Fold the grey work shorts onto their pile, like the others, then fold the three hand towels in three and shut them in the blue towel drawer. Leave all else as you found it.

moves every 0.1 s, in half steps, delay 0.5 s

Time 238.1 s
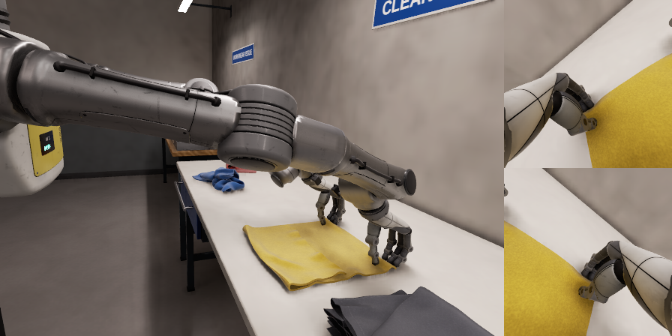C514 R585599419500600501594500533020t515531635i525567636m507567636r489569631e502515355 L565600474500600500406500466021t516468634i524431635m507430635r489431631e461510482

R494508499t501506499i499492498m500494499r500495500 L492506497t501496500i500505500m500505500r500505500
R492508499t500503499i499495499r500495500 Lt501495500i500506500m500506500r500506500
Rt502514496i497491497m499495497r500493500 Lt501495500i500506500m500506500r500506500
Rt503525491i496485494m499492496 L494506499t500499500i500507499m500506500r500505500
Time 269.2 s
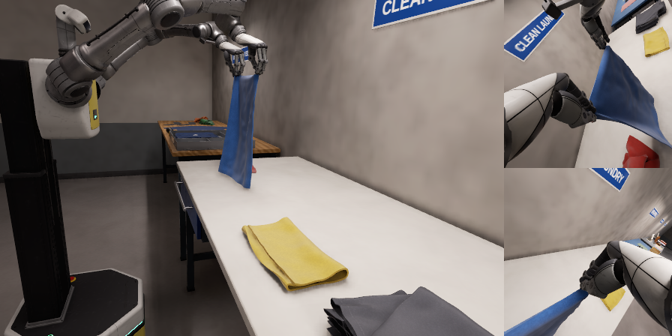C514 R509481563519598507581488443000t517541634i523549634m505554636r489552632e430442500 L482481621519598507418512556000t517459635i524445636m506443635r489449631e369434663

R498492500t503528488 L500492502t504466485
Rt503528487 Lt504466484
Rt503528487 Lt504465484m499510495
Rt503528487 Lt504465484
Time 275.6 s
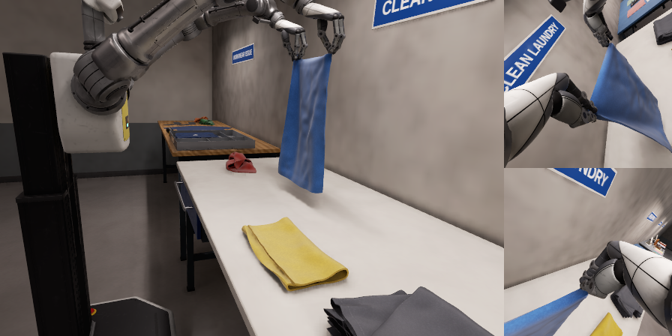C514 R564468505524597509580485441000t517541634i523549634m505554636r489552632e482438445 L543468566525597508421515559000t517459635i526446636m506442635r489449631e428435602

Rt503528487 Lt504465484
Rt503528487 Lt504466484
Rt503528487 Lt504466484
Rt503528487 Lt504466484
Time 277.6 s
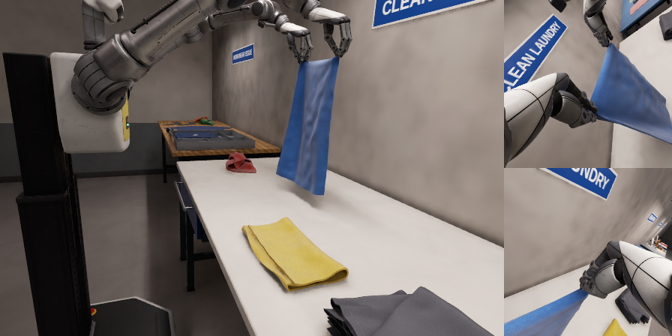C514 R572470508530595510579482441000t517541634i523549634m505554636r489552632e483440448 L551470568530595510421518559000t517459635i526446636m506442635r489449631e432438601

R471554491497500508500t503528488 L471554489497500508500t503474487
R471552491497500510500t503528487 L471552491497500508500t503474487
R469548489497500510500t503528487 L469548489497500508500t501485494i496509496m500501500r500496500e497502506
R469544489497500510500t503528487 L467546489497500508500t501485494
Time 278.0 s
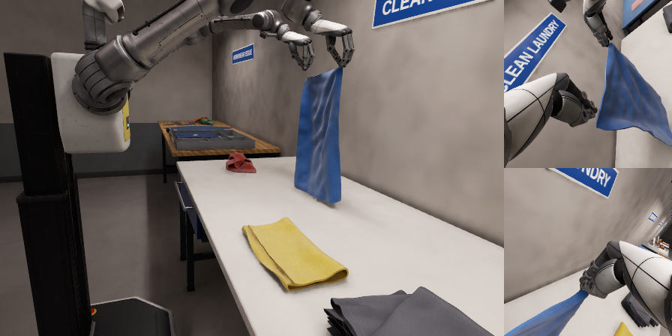C514 R573478509533594512578480441000t517541634i523549634m505554636r489552632e485443447 L552478569533594512422520559000t518452633i527446636m505448633r489449631e432440602

R467542489497500508500t503528487 L465544489497500508500t501487495i496509496m501500500
R467544489497500508500t503528487 L467544491497500508500t501485494i496511495m500501499
R465544491497500510500t503528487 L467544491497500508500t501493497i498507497m500499500
R465544491497500510500t503528487 L465544489497500508500t500500499i499503499m500498501e502502502
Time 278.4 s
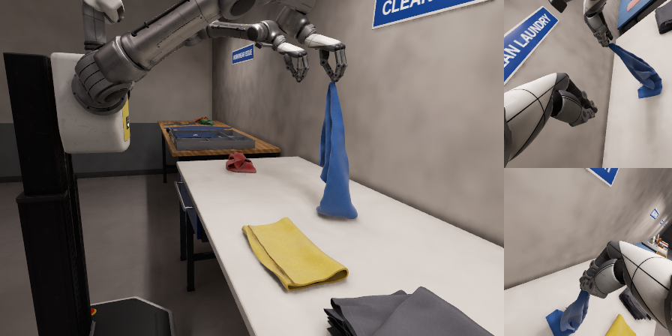C514 R568490507528595510579483441000t517541634i523549634m505554636r489552632e486445442 L547490567528596510421517559000t518451633i527446636m506448633r489449631e430440606

R465542489497500508500t503528487 L463544489497500510500t500501499i499503499
R463542487497500508500t503528487 L461542486497500510500
R461540486497500510500t503528487 L461542486497500508500i499502499
R461540486497500510500t503528487 L461540486497500508500e498498498
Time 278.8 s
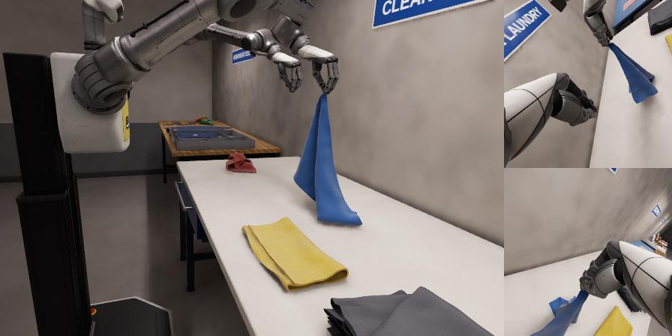C514 R561500504523597508580486441000t517541634i523549634m505554636r489552632e487447439 L540500564523597508420514558000t518451633i526444636m506447634r489445631e428439607

R459540486497500510500t503528487 L459540486495500508500
R457538486497500508500t503528487 L457538486497500508500
R459532488497500508500t503528487 L459536488497500508500
R465526491497500508500t503528487 L463528489497500506500
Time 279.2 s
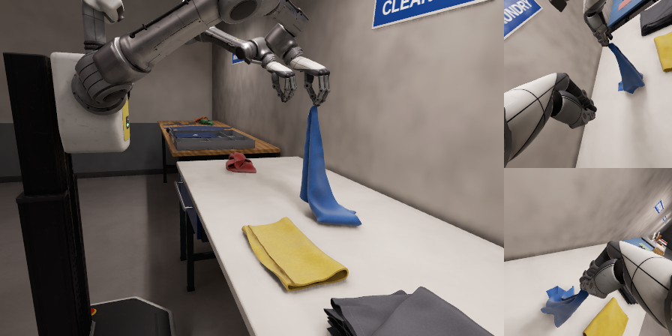C514 R554509502518598506581489442000t517541634i523549634m505554636r489552632e488449435 L533509562517598506419510558000t518454633i526444636m506445634r489445631e426438608

R475518492t503528487 L473518492498500504500
R484512495t503528487 L482512494
R492504497500500502500t503528487 L490506497500500502500
Rt503528487
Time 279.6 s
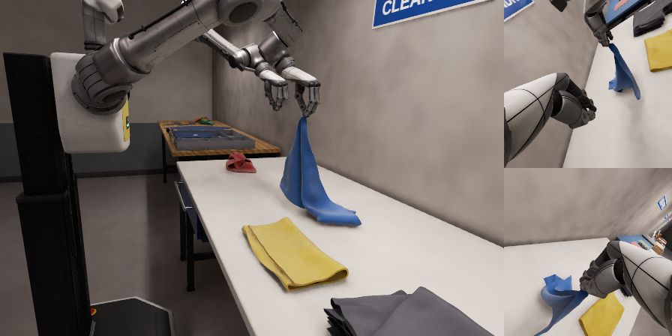C514 R546518499512599504581493442000t517541634i523549634m505554636r489552632e488451432 L524518559511599504419507558000t518454633i526444636m506445635r489445631e425436608

Rt503528487
R496498502t503528487 Lt500499499
Rt503528487
Rt503528487
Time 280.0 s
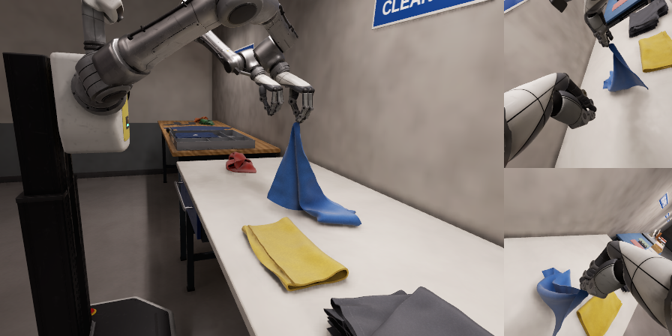C514 R541522497509600503581494442000t517541634i523549634m505554636r489552632e488452430 L520522557509600503419506558000t518454633i526444636m506445635r489445631e424435607

Rt503528487 Lt500499500
Rt503528487 L494500497
Rt503528487
Rt503528487
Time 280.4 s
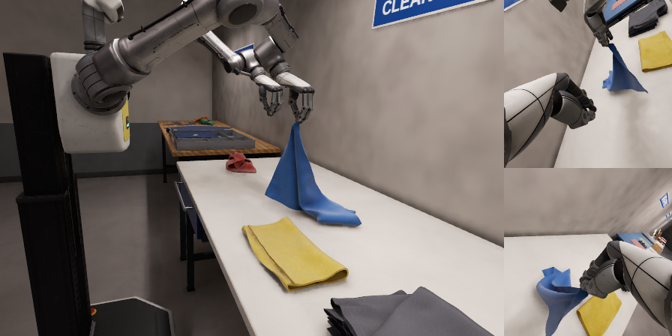C514 R541522497508600503581495442000t517541634i523549634m505554636r489552632e488452430 L520522557508600503419505558000t518454633i526444636m506445635r489445631e424435607

Rt503528487
Rt503528487
Rt503528487
Rt503528487
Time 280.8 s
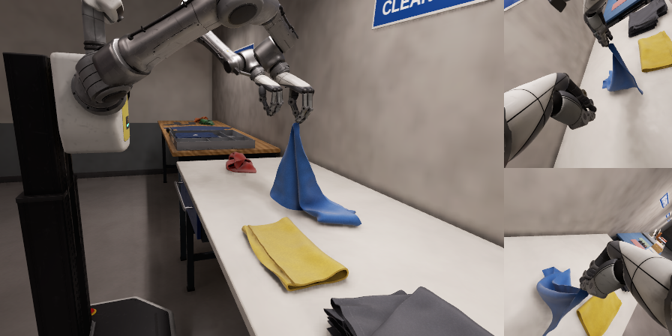C514 R541522497508600503581495442000t517541634i523549634m505554636r489552632e488452430 L519522557508600503419505558000t518455633i526444636m506445635r489445631e424435607

Rt503528487
Rt503528487
Rt503528487 B495500500
Rt503528487 Lt500498500 B483500500
Rt503528487 B467500500
Rt503528487 B454499500
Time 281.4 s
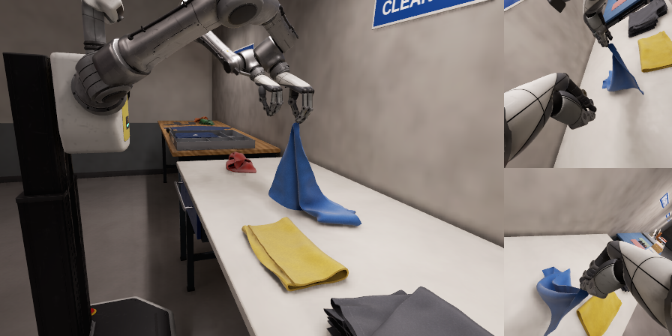C514 R541522497508600503581495442000t517541634i523549634m505554636r489552632e488452430 L519522557508600503419505558000t518454633i526444636m506445635r489445631e424435607

Rt503528487 B447499500
Rt503528487 B446500500
Rt503528487 B453500500
Rt503528487 B465500500
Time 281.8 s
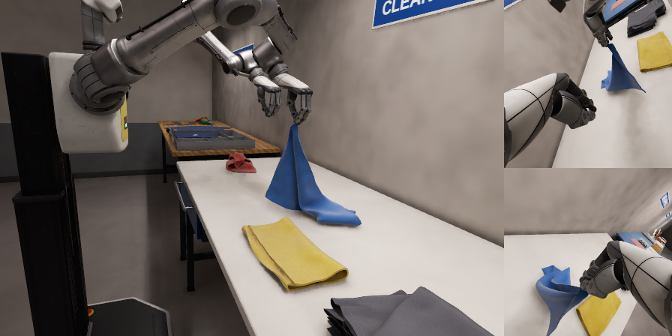C514 R538523496508600503581495442000t517541634i523549634m505554636r489552632e486452429 L517523556507600503419505558000t518454633i526444636m506445635r489445631e421435606

Rt503528487 Lt500499499 B482500500
Rt503528487
Rt503528487
Rt503528487
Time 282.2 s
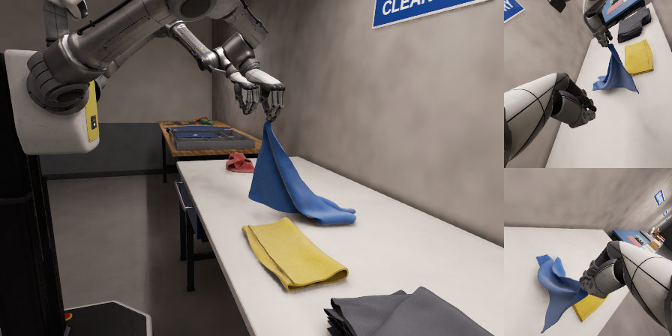C514 R515521487509600504581495442000t517541634i523549634m505554636r489552632e466452422 L493521547509600503419505558000t518454633i526444636m506445635r489445631e401434599

Rt503528487 L490492497
Rt503528487
Rt503528487
Rt503528487
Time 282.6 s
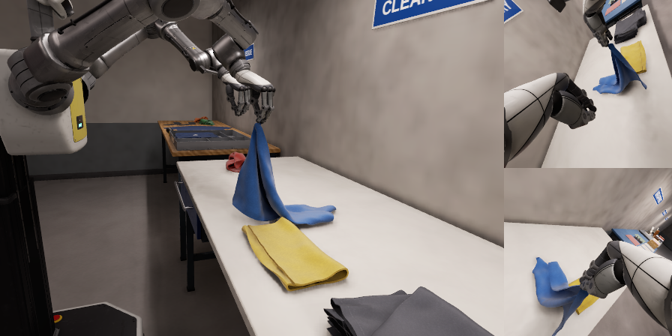C514 R511522486508600503581495442000t517541634i523549634m505554636r489552632e458452420 L489522546508600503419505558000t518454633i526444636m506445635r489445631e393436596

Rt503528487 Lt500498500
Rt503528487
Rt503528487
Rt503528487
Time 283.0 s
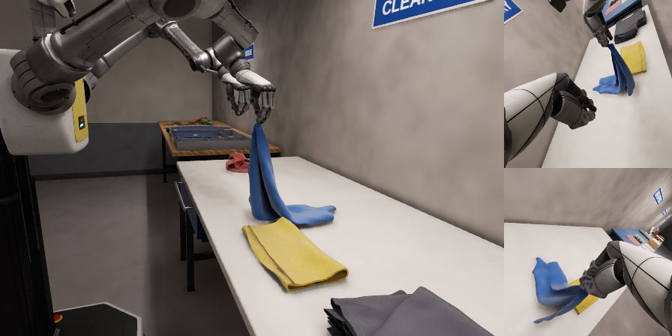C514 R510522486509600503581495442000t517541634i523549634m505554636r489552632e458452419 L488521545508600503419505558000t518454633i526444636m506445635r489445631e393435596

Rt503528487
Rt503528487
Rt503528487
Rt503528487
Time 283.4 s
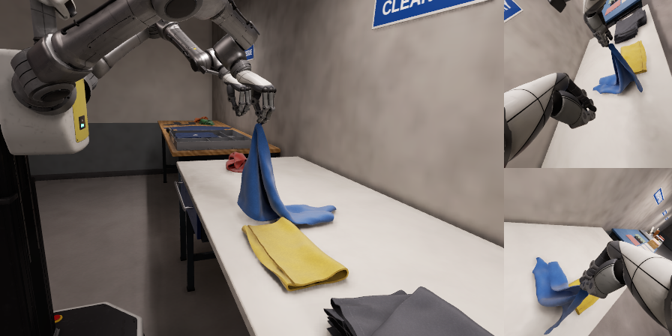C514 R511522486508600503581495442000t517541634i523549634m505554636r489552632e458452419 L489522546508600503419505558000t518454633i526444636m506445635r489445631e393435596

Rt503528487
Rt503528487
Rt503528487
Rt503528487
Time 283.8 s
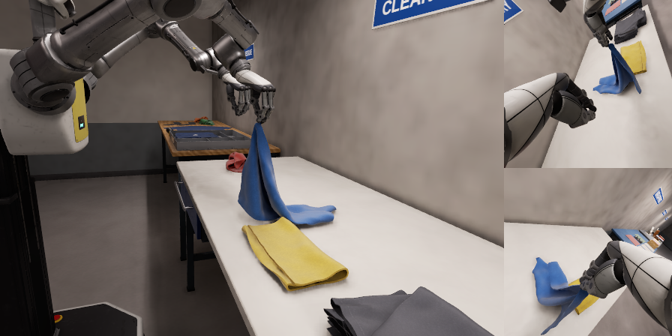C514 R510522486508600503581495442000t517541634i523549634m505554636r489552632e458452419 L489522546508600503419505558000t518454633i526444636m506445635r489445631e393435596

Rt503528487
Rt503528487
Rt503528487
Rt503528487
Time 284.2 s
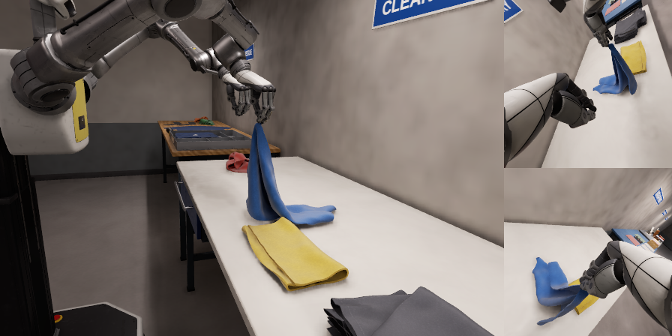C514 R510522486508600503581495442000t517541634i523549634m505554636r489552632e458452419 L489522546508600503419505558000t518454633i526444636m506445635r489445631e393435596

Rt503528487 L496500500t500499499
R498502502t503528487 L494504499t499504500i500497500m500495500r500495501
R500506502t503528487 L492512497500498500500t498514501i501488502m500487501r500488500
R502512502t503528487 L491524493500494502500t497520500i501484501m500483500r500485500e513504489
R504518504500500502500t503528487 L489536487498492504500t497516500i500482501r500490499e519514494
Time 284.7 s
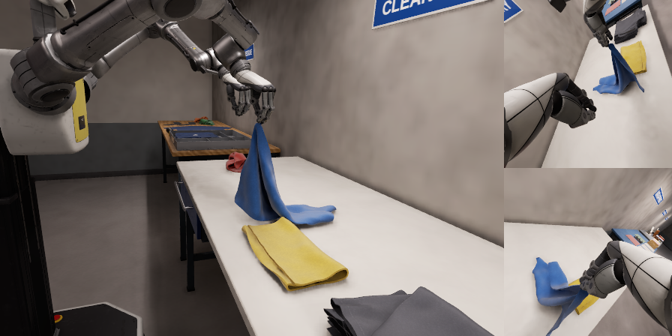C514 R510522486508600503581495442000t517541634i523549634m505554636r489552632e458452419 L489522546508600503419505558000t518454633i526444636m506445635r489445631e393435596

R505524507t503528487 L486548483498492504500i499491499m500493500r500491500e523532510
R509528509t503528487 L484552482498492504500e526548526
R511530509498500502500t503528487 L482554482498490504500t500500501e527556533
R511532509t503528487 L484554480498490504500i500501499m500499500e528558527
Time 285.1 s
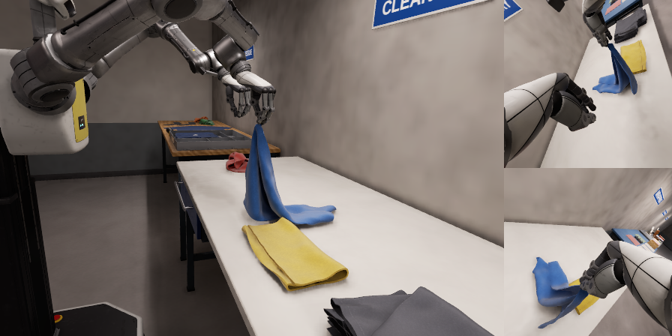C514 R511523486508600503581495442000t517541634i523549634m505554636r489552632e458452419 L488524546508600503418505557011t516463634i526436637m506436635r489437631e393434595

R511532507t503528487 L482554478498490504500t500499500e528558521
R513532507500500502500t503528487 L482552476496490504500t500499500
R515530507t503528487 L484550474496490504500
R517532508500500502500t503528487 L484550474498490502500
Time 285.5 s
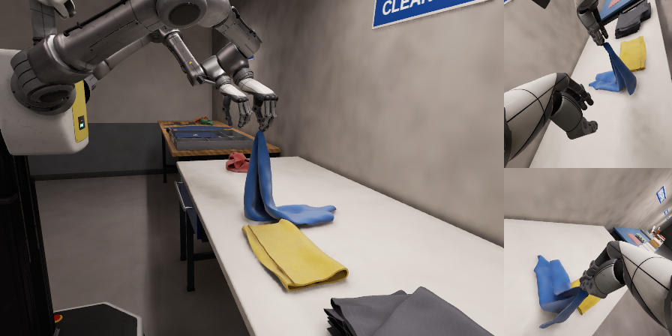C514 R513529488507600503581496442000t517541634i523549634m505554636r489552632e460455421 L486534542504600502414502552034t514475634i525424636m506426635r489426631e397439596

R519534508t503528487 L484550472500490502500
R523534508500500502500t503528487 L484550472500490500500
R525534508500500502500t503528487 L485548470498490500500
R527534510500500502500t503528487 L485548469498488500500e529552493
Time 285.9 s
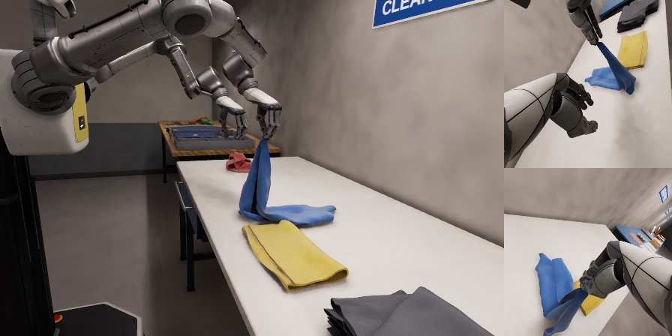C514 R516536489505600502581497442000t517541634i523549634m505554636r489552632e462459425 L483545537501600501411501545033t515474634i525425635m506425635r489425631e401451602

R529536511498500502500t503528487 L485548467500488500500
R529536513498500502500t503528487 L487544465500490498500
R529534511500500502500t503528487 L487540467500492498500
R525526510t503528487 L488536473500492500500
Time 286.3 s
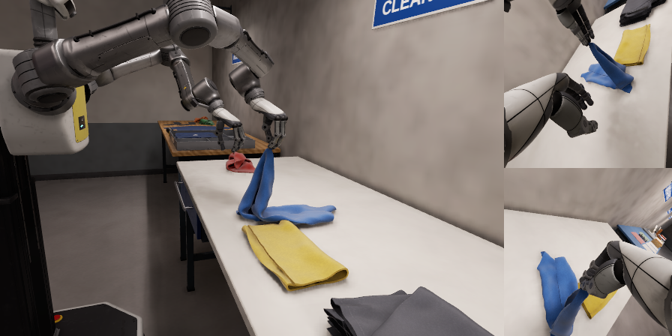C514 R521543491503600501581498442000t517541634i523549634m505554636r489552632e465464429 L480556531500600500407500538032t515474634i525425635m506425635r489425631e407462604

R515518507500500500500t503528487 L492526479500494500500
R508510505t503528487 L493512487
R502504502t503528487 L495504493
Rt503528487
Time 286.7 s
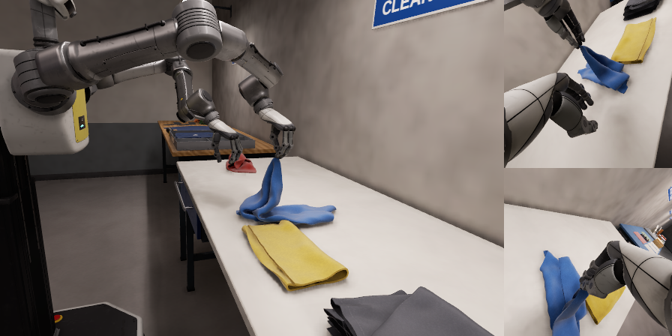C514 R527552493501600500581499442000t517541634i523549634m505554636r489552632e468470434 L478565524500600500405500530032t515474634i525425635m506425635r489425631e413473602

R498498500t503528487
Rt503528487
Rt503528487
Rt503528487
